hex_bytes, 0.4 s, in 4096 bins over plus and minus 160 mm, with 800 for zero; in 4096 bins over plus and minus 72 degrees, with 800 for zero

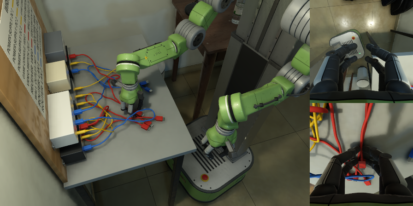R -90 825 627, 0 100 -1, 48 1 88, 3, tips 18 -9 148, 18 10 148, -18 18 147, -18 -16 148. L 219 791 416, -1 100 0, -98 -1 -20, 20, tips 18 18 147, 18 -18 147, -18 -18 147, -18 18 147. Base. Camera 841, 0 78 63, 100 0 0

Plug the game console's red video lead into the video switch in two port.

800800800800800800FFF8019DA66B80059858380055B5DE800A775B8800800800800800800D7B800800800800800800800800800800800800800800800
